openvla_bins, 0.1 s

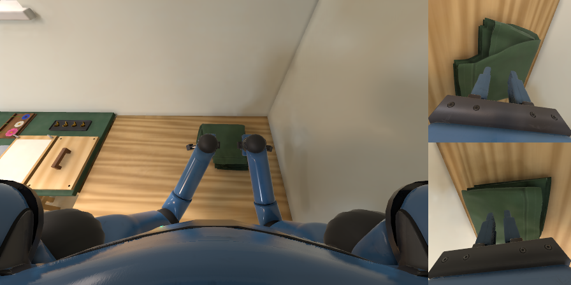R 152 18 782, 0 5 100, 0 100 -5, 20. L -16 14 780, 3 4 100, 5 -100 4, 36. Base. Head 0 57. Camera 1641, 0 -54 -84

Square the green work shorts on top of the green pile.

127 139 126 136 128 127 61 132 139 125 137 128 127 105 128 128 128 128 128
